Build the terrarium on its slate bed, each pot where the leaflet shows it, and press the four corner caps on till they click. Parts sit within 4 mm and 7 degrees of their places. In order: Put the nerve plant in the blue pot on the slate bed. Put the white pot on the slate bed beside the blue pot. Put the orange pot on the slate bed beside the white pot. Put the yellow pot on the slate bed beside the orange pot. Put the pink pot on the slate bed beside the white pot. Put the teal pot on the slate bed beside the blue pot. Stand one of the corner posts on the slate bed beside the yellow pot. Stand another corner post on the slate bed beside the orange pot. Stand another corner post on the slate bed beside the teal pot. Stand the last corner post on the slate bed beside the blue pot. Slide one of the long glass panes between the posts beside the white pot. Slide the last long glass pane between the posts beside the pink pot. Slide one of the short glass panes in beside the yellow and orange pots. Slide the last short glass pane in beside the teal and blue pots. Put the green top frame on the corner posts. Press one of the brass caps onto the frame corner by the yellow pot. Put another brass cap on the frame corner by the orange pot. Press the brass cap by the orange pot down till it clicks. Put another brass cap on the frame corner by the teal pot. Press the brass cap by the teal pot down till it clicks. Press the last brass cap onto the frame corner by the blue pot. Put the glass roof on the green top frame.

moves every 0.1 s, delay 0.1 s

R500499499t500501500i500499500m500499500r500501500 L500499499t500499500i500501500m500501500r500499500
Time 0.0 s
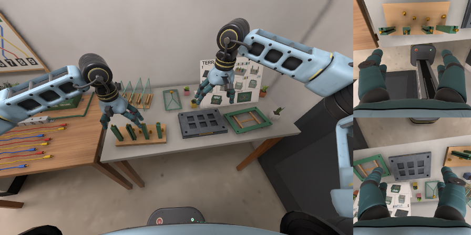C550 R536587346500600500400500496112t519434631i519566631m481566631r481434631e593543296 L446600327500600500600500504112t519566631i519434631m481434631r481566631e388555279 E497551

R503500497500496500500t500512500i500488500m500488500r500512500 L498503507501499500500t500488500i500512500m500512500r500488500
R507501495500489500500 L494509521502499500500t500488500r500488500
R512502492500481500500t500511499i500489499m500489499r500511499 L489516537504498501500t500489500i500511500m500511500r500489500
R516503489500474500500t500511499i500490499m500490499r500510499 L486520549505497501500t500489500i500511500m500511500r500489500
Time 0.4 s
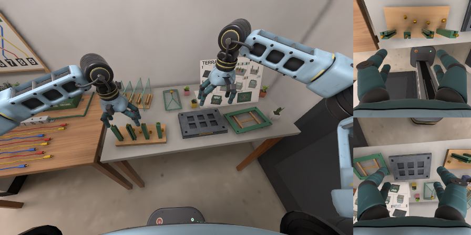C550 R537587346500600500400500491097t519444632i519557632m481557632r481443632e594543296 L446601330500600501600500505098t519556631i519443632m481443632r481557632e388555279 E497551

R518504488500470500500t500512500i500489500m500489500r500511500 L484523556506497501500t500489500i500511500m500511500r500489500
R519504487500469500500t500513500i500488500m500488500r500512500 L483524558507497501500t500489500i500511500m500511500r500489500
R520504487500468500500t500512500i500488500m500488500r500512500 L483525558507497501500t500489500i500511500m500511500r500489500
R520504486500468500500t500505500i500489500m500489500r500511500 L483525558507497501500t500495500i500511500m500511500r500489500
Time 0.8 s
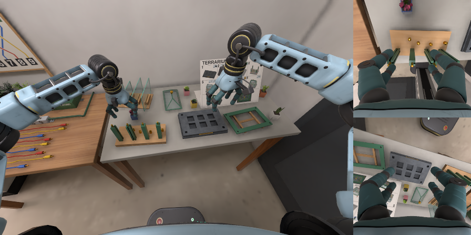C550 R543588342500600500411500454066t519460631i519543631m481543631r481457631e599544292 L440610351499600506600500509069t519541631i519456632m481456632r481544631e394558284 E497551

R520504486500468500500t500504500i500495500m500495500r500505500 L483528557507496501500t500496500i500504500m500504500r500496500
R519504487499468500500i500499500m500499500r500501500 L483533555507497501500t500496500i500504500m500504500r500495500
R519504487499468499500t500507499i500492499m500492499r500508499 L487535543507497501500t500495499i500506499m500506499r500494499
R519504487500468499500t500501500i500498500m500498500r500502500 L491533527t500488498i500518497m500518497r500482497
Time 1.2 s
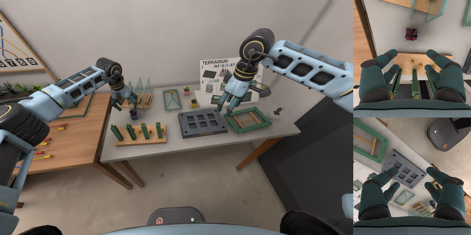C550 R549590338499600501432500427054t519465631i519536631m481536631r481464631e606546286 L435619369499599511599500512057t519536631i519463632m481463632r481537632e405561292 E497551

R519504487500469500500 L495525512t500496499i500506499m500506499r500493499
R519503486500469500500 L498514504t500503500i500496500m500496500r500504500
R516503488500473500500 Lt500506501
R512502491500480499500t500499500
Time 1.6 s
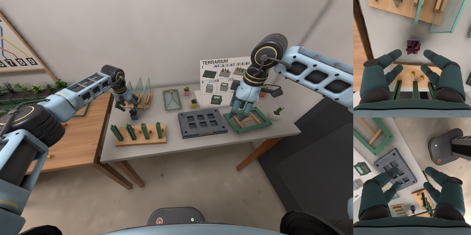C550 R557591333500600500468500405051t519467631i519533631m481533631r481467631e611548281 L432629376498599515599500514045t519531630i519470630m481470630r481529630e411565295 E497551

R507501495500488500500 L500500499
R503500497499494500500 L499501499
R501500498499497500500
R500500498500498500500
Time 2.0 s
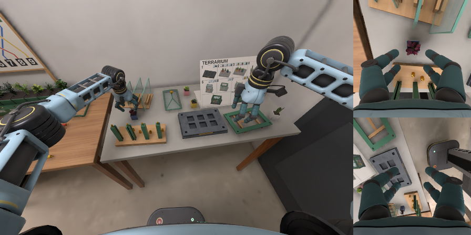C550 R559592332500600500483500401051t519466631i519534631m481534631r481466631e613548278 L432629376498599515599500514051t519534631i519466631m481466631r481534631e411565295 E497551

hold
hold
hold
R500499499 L500499499
hold
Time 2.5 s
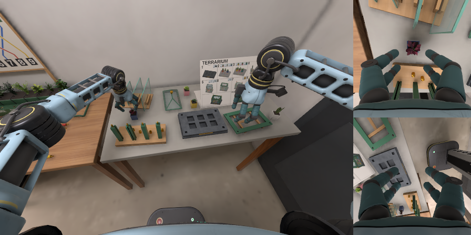C550 R560592332500600500484500401051t519466631i519534631m481534631r481466631e613549277 L432629376498599515599500514051t519534631i519466631m481466631r481534631e411565295 E497551

R500498498
hold
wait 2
L500501498
L501510497
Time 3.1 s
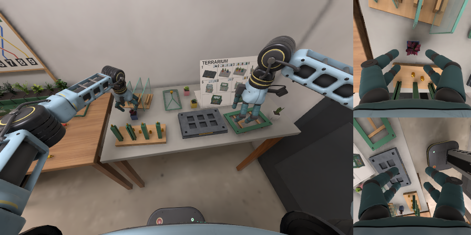C550 R560592331499600500484500401051t519466631i519534631m481534631r481466631e613549277 L432629376498599515599500514051t519534631i519466631m481466631r481534631e411565295 E497551

L502521496
L502531496
L501536497
L500537498
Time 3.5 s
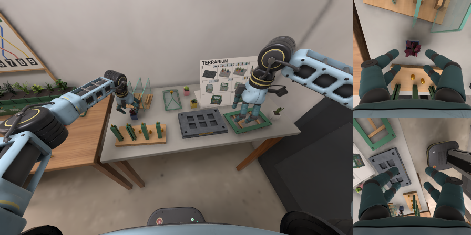C550 R560592331500600500484500401051t519466631i519534631m481534631r481466631e613549277 L433634376498599515599500514051t519534631i519466631m481466631r481534631e412568295 E497551

L499535498501501500500
L499527498
L500519498
hold
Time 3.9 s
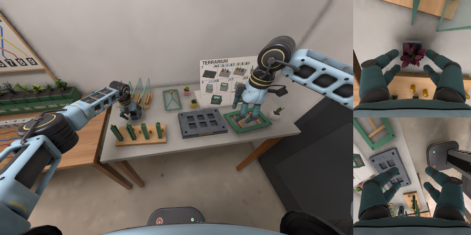C550 R560592331500600500484500401051t519466631i519534631m481534631r481466631e613548277 L433648376498599515599500513051t519534631i519466631m481466631r481534631e416573295 E497551

L500504499
hold
hold
hold
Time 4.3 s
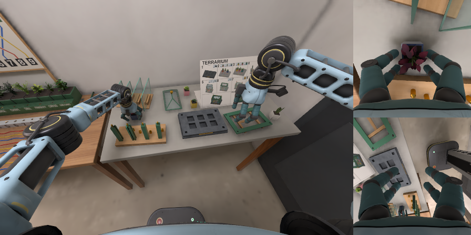C550 R560592331500600500484500401051t519466631i519534631m481534631r481466631e613549277 L433651376498599516599500513051t519534631i519466631m481466631r481534631e418574295 E497551

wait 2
L499498497
hold
L499498497
hold
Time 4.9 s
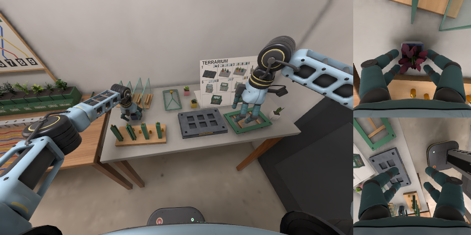C550 R560592331499600500484500401051t519466631i519534631m481534631r481466631e613548277 L433650375498599516599500513051t519534631i519466631m481466631r481534631e417574295 E497551

hold
hold
Lt500488500i500512500m500512500r500488500
Lt500492499i500512499m500512499r500489499
Lt500497500i500503500m500503500r500497500
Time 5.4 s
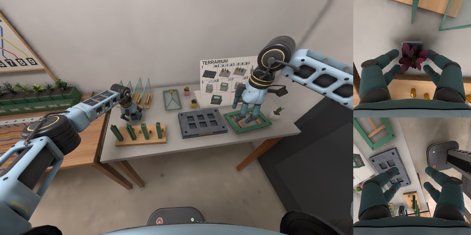C550 R560592331499600500484500401051t519466631i519534631m481534631r481466631e613548277 L433650375498599516599500513047t519531631i519468631m481468631r481531631e417574295 E497551

Lt500501500i500499500m500504500r500496500
L500499498t500488497i500516496m500515496r500485496
Lt500476491i500534486m500532486r500468486
Lt500470486i500544475m500540476r500460476
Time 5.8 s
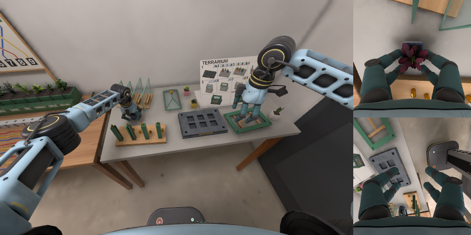C550 R560592331499600500484500401051t519466631i519534631m481534631r481466631e613548277 L433650375498599516599500513034t519525631i519475631m481479630r481521630e417574295 E497551

Lt500474489i500539479m500523486r500477486
L500498498t500480493i500533485m500510495r500490495
L500496498t500484495i500528489m500506498r500495498
L500489497t500486496i500524491m500502500r500498500
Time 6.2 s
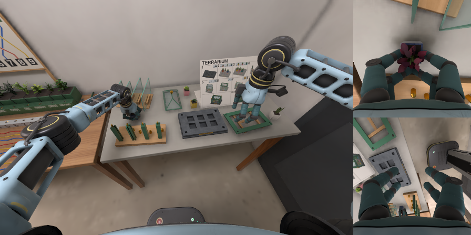C550 R560592331500600500484500401051t519466631i519534631m481534631r481466631e613548277 L433650375498599516599500513031t519523630i519475630m481495624r481505624e417574294 E497551

L501478496t500488497i500521493m500500501r500500501
L506465491499500499500t500489498i500519494m500499501r500501501
L513453483497500499500t500490498i500518495m500498501r500502501
L519446475496500499500t500491498i500516495m500497501r500503501
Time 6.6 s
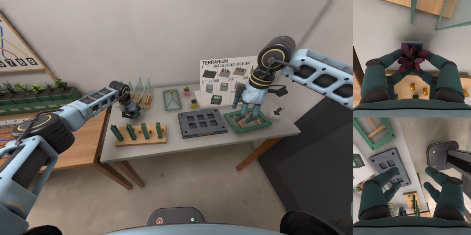C550 R560592331499600500484500401051t519466631i519534631m481534631r481466631e613548277 L433646375498599516599500513032t519524630i519475631m481493626r481507626e413571294 E497551

L523445469495499499500t500492498i500514497m500495502r500505502
L525446466495499499500t500493498i500512497m500495502r500506502
L526447465494500499500t500494498i500511497m500495501
L527447465494500499500
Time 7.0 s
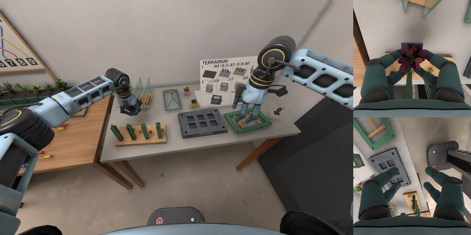C550 R560592331499600500484500401051t519466631i519534631m481534631r481466631e613549277 L441626365499599512599500514033t519524631i519475631m481489628r481512628e404564291 E497551

L528447465494500499500t500492498i500514496m500500499r500499500
L528447465494500499500t500489497i500518494m500506498r500494498
L528448464494500499500t500487497i500521493m500508497r500492497
L525453468495500500500
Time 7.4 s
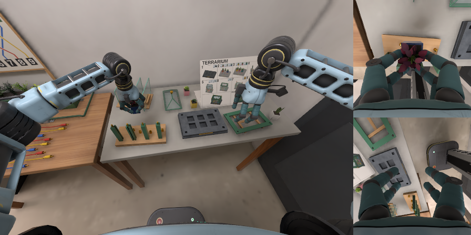C550 R560592331499600500484500401051t519466631i519534631m481534631r481466631e613548277 L451607353500600506599500514033t519524630i519475631m481488627r481512628e402558291 E497551

L520461474495500500500t500486496i500522493m500505498r500495498
L513473482t500487497i500520494m500501500r500499500
L507485489t500489497i500517495m500498501r500502501
Lt500491498i500515496m500496502r500504502
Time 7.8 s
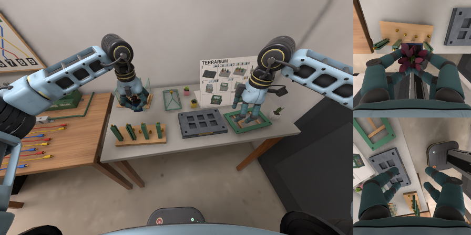C550 R560592331499600500484500401051t519466631i519534631m481534631r481466631e613549277 L458593344500600502599500514032t519524631i519475631m481493625r481507626e403553292 E497551

L501497498t500493499i500513497m500494503r500506503
L501498498i500512497m500494502r500506502
Lt500494499i500511498m500495502r500505502
Li500509498m500496501r500504501
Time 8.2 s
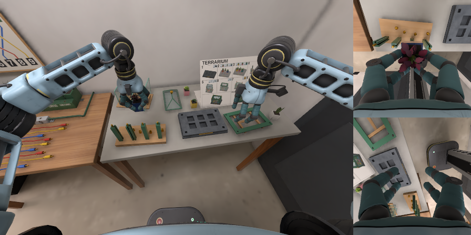C550 R560592331500600500484500401051t519466631i519534631m481534631r481466631e613549277 L459592343500600501599500514033t519524631i519475631m481488628r481512628e403552292 E497551

Lt500494499r500503501
hold
Li500510498
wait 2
B502498500
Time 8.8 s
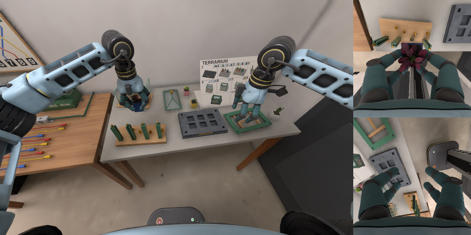C550 R560592331499600500484500401051t519466631i519534631m481534631r481466631e613549277 L459592342500600500599500514034t519524631i519475631m481484629r481516630e403552292 E497551

B507494500
L500499499 B515487500
B523479500
Lt500495499i500509498r500501500 B530472500
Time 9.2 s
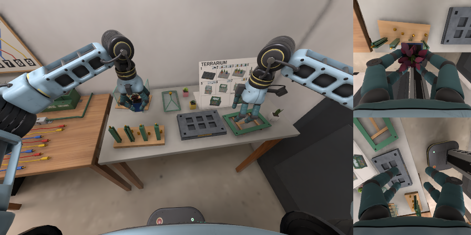C550 R560591332500600501484501401051t519466631i519534631m481534631r481466631e613549278 L459592343500600501599500514034t519524631i519475631m481484629r481516630e403553292 E497551

B537466500
Lm500499501 B542461500
B546457501
B549455501
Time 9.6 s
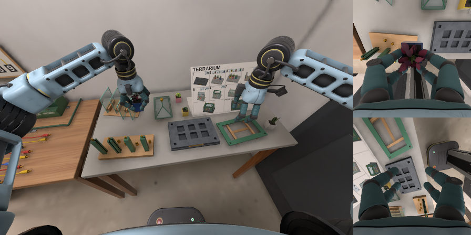C550 R560592332500600500484500401051t519466631i519534631m481534631r481466631e611549275 L459592343500600500599500514034t519525631i519475631m481483629r481517630e401552290 E497551

B551454500
B551453500
B550454500
B548456500
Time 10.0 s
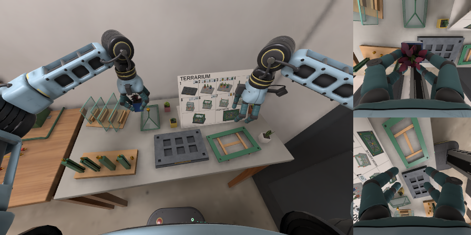C550 R560592331500600500484500401051t519466631i519534631m481534631r481466631e613549277 L459592342500600500599500514034t519525631i519475631m481483630r481517630e403552292 E497551

B544460500
B539464500
B533470500
B527476500
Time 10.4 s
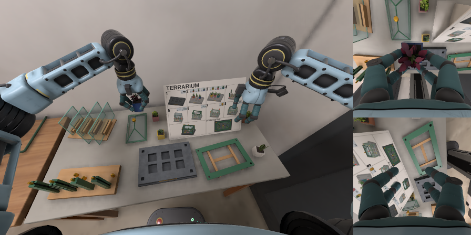C550 R559592331499600500484500401051t519466631i519534631m481534631r481466631e611548275 L459592342500600500599500514034t519525631i519475631m481483630r481517630e401552289 E497551

B519483500
B511490500
hold
hold
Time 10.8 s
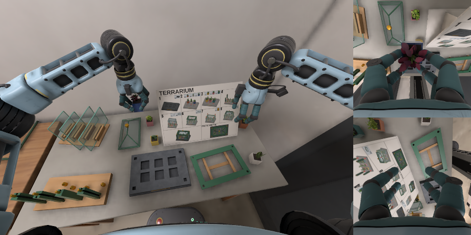C551 R559592331499600500484500401051t519466631i519534631m481534631r481466631e612548276 L458592342500600500599500514034t519525631i519475631m481483630r481517630e402552290 E497551

hold
hold
hold
L501500501
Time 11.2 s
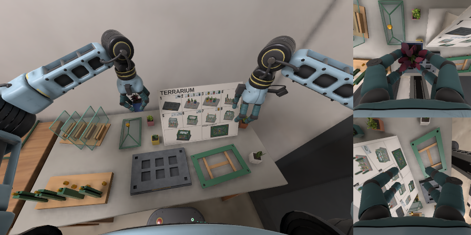C550 R560592331500600500484500401051t519466631i519534631m481534631r481466631e614549278 L459592342500600500599500514034t519525631i519475631m481483630r481517630e403552292 E497551

hold
hold
hold
hold
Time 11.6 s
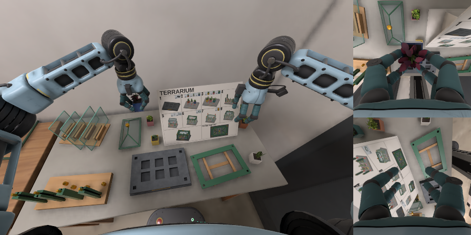C550 R560592331499600500484500401051t519466631i519534631m481534631r481466631e613549277 L459592342500600500599500514034t519525631i519475631m481483630r481517630e403552292 E497551

hold
L508509490501500500500
L517519479502500500500
L527530468504500500500
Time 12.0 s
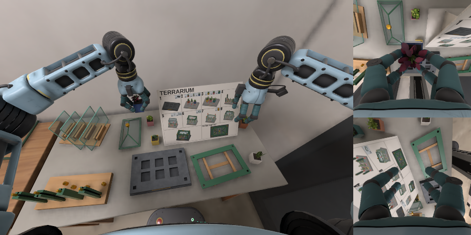C550 R560592331499600500484500401051t519466631i519534631m481534631r481466631e613549277 L460592342500600501599500514034t519525631i519475631m481483630r481517630e403553292 E497551

L532536462504500501500
L535539459504500501500
L536540458504500500500
L536540458504500500500
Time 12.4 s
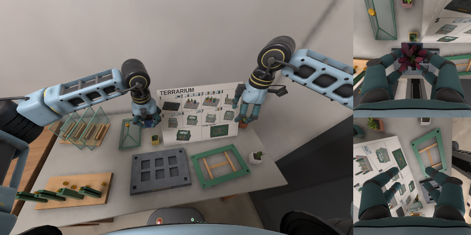C550 R560592331499600500484500401051t519466631i519534631m481534631r481466631e613549277 L471606329498600506599501514034t519525631i519475631m481483630r481517630e403558292 E497551

L536541458504500500500
L535541459504500500500
L534542459504500500500
L532544462504500500500
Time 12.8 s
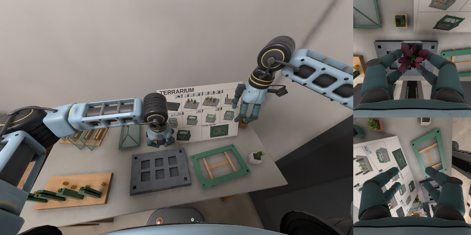C550 R560592331500600500484500401051t519466631i519534631m481534631r481466631e613549277 L484621315497599511599501515034t519525631i519475631m481483630r481517630e409565294 E497551

L529546465504500500500
L520542475
L511534485502500499500
L503521494
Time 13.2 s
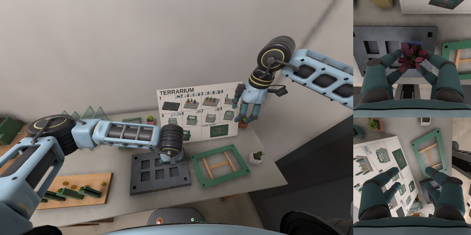C550 R560592331499600500484500401051t519466631i519534631m481534631r481466631e613549278 L493636304497599515599501515034t519525631i519475631m481483630r481517630e418574295 E497551

hold
L499503499
hold
hold
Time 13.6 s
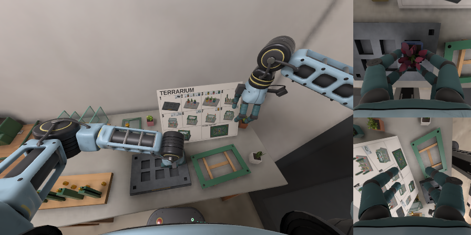C550 R560592331499600500484500401051t519466631i519534631m481534631r481466631e613549278 L494640303497599516599500515034t519525631i519475631m481483630r481517630e420577295 E497551

L500500499
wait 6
L498500499
hold
hold
hold
